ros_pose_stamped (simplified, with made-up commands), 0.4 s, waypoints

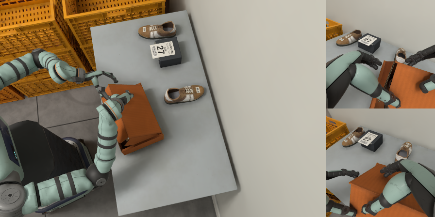R 586 0 213, -25 63 -73, 93 -5 -36, 78, tips 12 -5 104, 17 87 105, 3 86 105. L 568 58 184, 31 -75 -58, -86 -48 17, 78, tips 12 7 104, 18 -83 105, 3 -83 106. Base. Camera 586 -448 1266, 13 28 -95, 90 -44 0
right_pose: {position: {x: 0.5859, y: -0.0003, z: 0.2133}, orientation: {x: -0.717, y: -0.594, z: -0.112, w: 0.347}}
right_gripper: {position: 0.0784}
right_thumb: {thumb_x: 0.0124, thumb_y: -0.0047, thumb_z: 0.1038}
right_index: {index_x: 0.0175, index_y: 0.0868, index_z: 0.1050}
right_middle: {middle_x: 0.0030, middle_y: 0.0859, middle_z: 0.1050}
left_pose: {position: {x: 0.5679, y: 0.0576, z: 0.1842}, orientation: {x: 0.785, y: -0.418, z: 0.350, w: 0.293}}
left_gripper: {position: 0.0777}
left_thumb: {thumb_x: 0.0120, thumb_y: 0.0074, thumb_z: 0.1041}
left_index: {index_x: 0.0182, index_y: -0.0830, index_z: 0.1055}
left_middle: {middle_x: 0.0033, middle_y: -0.0829, middle_z: 0.1056}
base: {forward: 0.0000, left: 0.0000, turn_left: 0.000}

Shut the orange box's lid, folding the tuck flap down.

right_pose: {position: {x: 0.5732, y: 0.0004, z: 0.1972}, orientation: {x: -0.711, y: -0.613, z: -0.151, w: 0.310}}
right_gripper: {position: 0.0806}
right_thumb: {thumb_x: 0.0124, thumb_y: -0.0076, thumb_z: 0.1044}
right_index: {index_x: 0.0174, index_y: 0.0868, index_z: 0.1045}
right_middle: {middle_x: 0.0024, middle_y: 0.0848, middle_z: 0.1059}
left_pose: {position: {x: 0.5806, y: 0.0545, z: 0.1630}, orientation: {x: 0.758, y: -0.432, z: 0.408, w: 0.267}}
left_gripper: {position: 0.0624}
left_thumb: {thumb_x: 0.0132, thumb_y: 0.0024, thumb_z: 0.1045}
left_index: {index_x: 0.0180, index_y: -0.0823, index_z: 0.1054}
left_middle: {middle_x: 0.0034, middle_y: -0.0823, middle_z: 0.1056}
base: {forward: 0.0000, left: -0.0001, turn_left: 0.000}
